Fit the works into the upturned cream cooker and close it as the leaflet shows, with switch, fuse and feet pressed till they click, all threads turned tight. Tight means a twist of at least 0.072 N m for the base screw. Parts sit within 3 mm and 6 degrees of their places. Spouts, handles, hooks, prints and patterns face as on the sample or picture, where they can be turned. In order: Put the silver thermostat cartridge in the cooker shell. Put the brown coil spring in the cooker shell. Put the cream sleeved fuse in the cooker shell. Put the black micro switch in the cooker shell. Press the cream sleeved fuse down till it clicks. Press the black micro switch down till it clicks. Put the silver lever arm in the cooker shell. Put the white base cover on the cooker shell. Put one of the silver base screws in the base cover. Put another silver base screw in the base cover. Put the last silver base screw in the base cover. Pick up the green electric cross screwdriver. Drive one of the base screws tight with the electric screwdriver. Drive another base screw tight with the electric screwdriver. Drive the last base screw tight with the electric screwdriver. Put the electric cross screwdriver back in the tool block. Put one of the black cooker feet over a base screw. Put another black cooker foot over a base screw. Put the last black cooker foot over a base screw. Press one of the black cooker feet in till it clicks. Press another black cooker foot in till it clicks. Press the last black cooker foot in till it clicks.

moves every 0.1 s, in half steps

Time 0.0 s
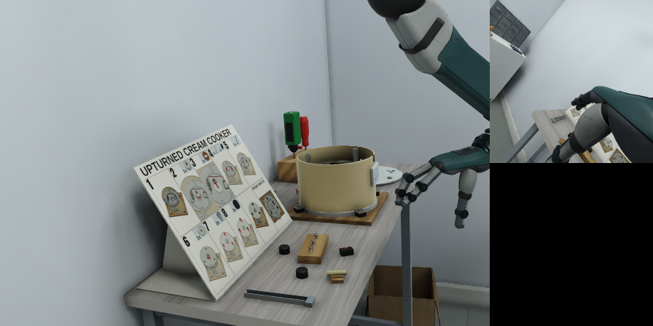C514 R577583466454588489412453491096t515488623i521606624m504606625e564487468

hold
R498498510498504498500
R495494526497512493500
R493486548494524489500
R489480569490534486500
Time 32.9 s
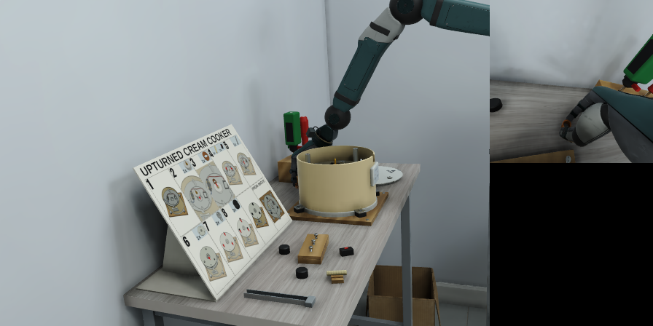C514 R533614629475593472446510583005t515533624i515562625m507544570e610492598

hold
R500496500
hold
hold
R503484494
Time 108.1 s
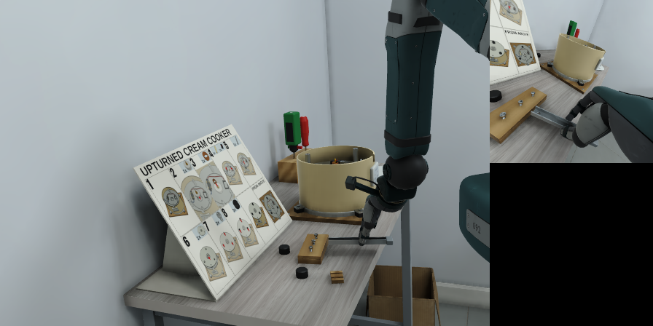C514 R556612513465593511528499596003t515535623i516560624m507544563e573481459

R521440520503512507500t503510497i501489496
R522440535501512506500i501490497
R519440552502508502500
R515438570500502498500
R512436579499500496500
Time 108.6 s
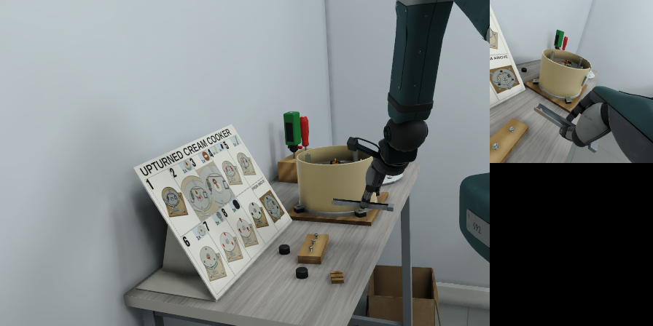C514 R560595527464592514534499594003t517535623i516561624m507545562e577471453

R513432586497500495500
R512432588497500495500
R512434590
R513444592500506500500
R515460596501512506500
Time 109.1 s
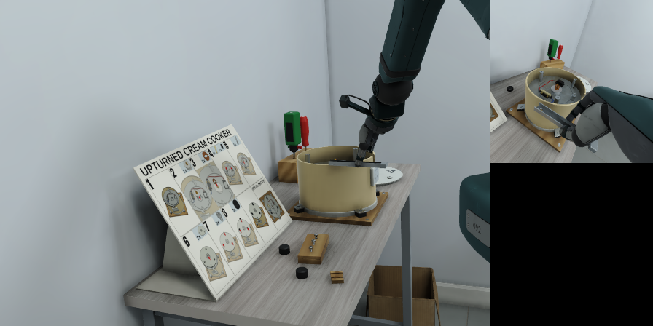C514 R564579551465593513537501593003t517535623i516561624m507545562e580470452

R516474599500516510500
R519488597501514508500t501514495i503485495
R520498591502506502500t501518494i503482494
R521506585501496494500t501521492i503480492
R517510572500490488500t502523491i504477490
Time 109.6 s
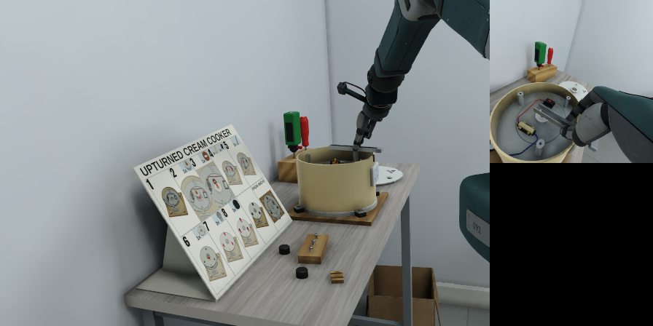C514 R568577576465593514541502591002t516535623i516560625m507545562e582486462

R513510551502490490500t503526489i505474488
R509506530501494494500t503525489i505475488
Rt502522491i504477490
Rt501515495i503484494m500501500
R500500500502500500500t501510497i499489496
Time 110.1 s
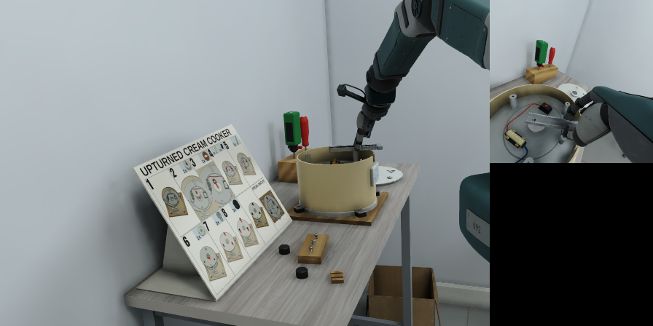C514 R570578582468594513538500593002t513536623i520560625m507545562e582495466

Rt504510497i496489496
Rt505511496
R499496494
R493492480498498498500
R485486463496494497500
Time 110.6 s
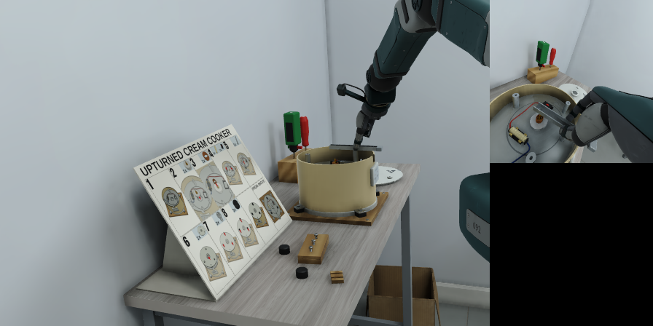C514 R569578580468594513537500593004t517535623i517560625m507546562e582493465

R476482443496492497500
R470482423494490497500
R466488408493490495500t501513496i501487495
R465506406493488495500t501516494i502484494m500499501
R464532412493488495500t502519493i503481493
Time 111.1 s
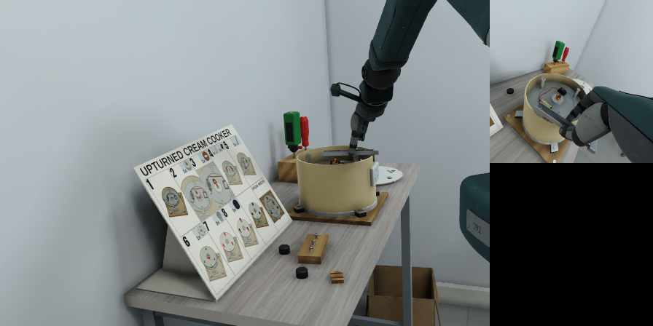C514 R561576557471596505528503596003t517535623i516560625m507545562e579474456

R469560427494490497500t502522491i504479491
R477584449496492497500
R484600465496494497500t501514495i501486495m500501499
R487606471496496499500t501511497i500489496
R489600473498496500500
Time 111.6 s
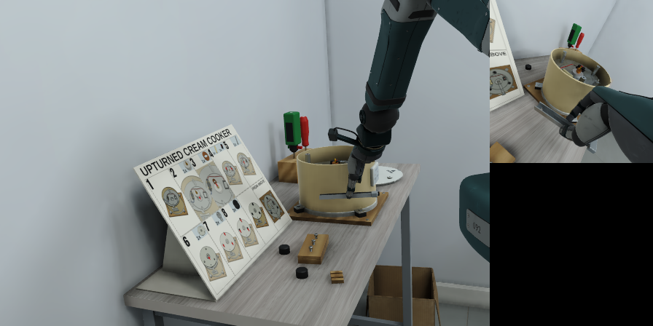C514 R556598545473596501522506597003t517535623i516560625m507545562e575480459

R490592476
R493578482500498500500
R496558491
R499540496
R500526498
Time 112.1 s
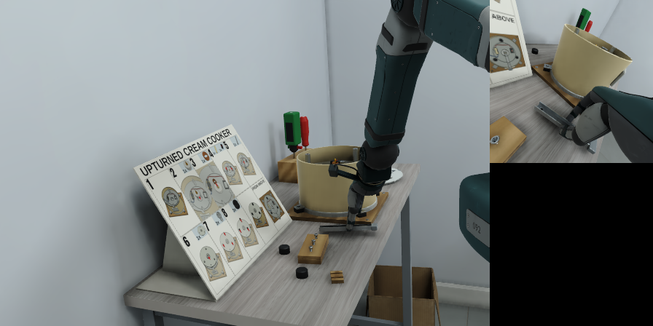C514 R554618541473596500520506598004t517534624i516560625m507546562e573492464

R502516500t500507498i501494498
Rt500501500i500499500
Rt500498500i500502500
R500500498t500496500i500504500
Rt500490500i500508500m500500502
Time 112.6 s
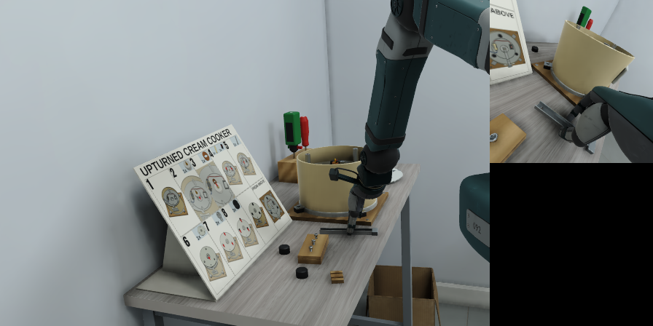C514 R554619541473596500521506598009t517531624i516564625m507546562e573494465

Rt499490500i500508500m500498506
Rt499493500i500505500m500498508
Rm500500506
Rm499500506
Rt499500500
